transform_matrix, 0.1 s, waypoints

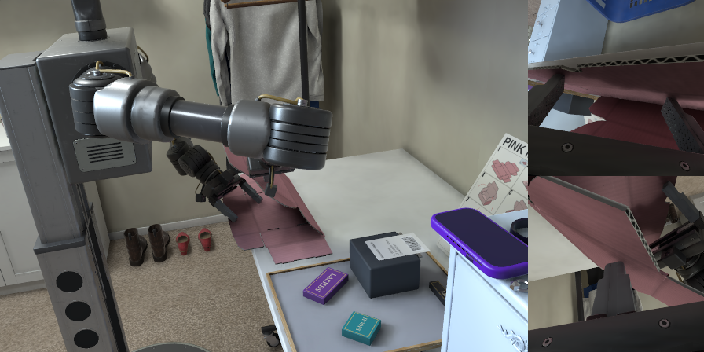R 408 -48 963, 3 71 -70, -100 4 0, 0. L 355 41 837, 57 -61 -55, 73 68 0, 110. Base. Camera 188 -1186 1491, 17 90 -41, 97 -22 -8
right matrix: -0.026 -0.999 0.029 0.408 -0.704 0.039 0.710 -0.048 -0.710 -0.002 -0.704 0.963; gripper: 0.000
left matrix: -0.377 0.730 0.570 0.355 0.403 0.683 -0.609 0.041 -0.834 0.000 -0.551 0.837; gripper: 0.110
base: 0.000 0.000 0.000

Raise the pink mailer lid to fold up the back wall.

right matrix: -0.027 -0.999 0.028 0.401 -0.705 0.039 0.708 -0.048 -0.709 -0.001 -0.706 0.942
left matrix: -0.405 0.730 0.551 0.353 0.408 0.683 -0.605 0.041 -0.818 -0.020 -0.575 0.827
base: 0.000 0.000 -0.001
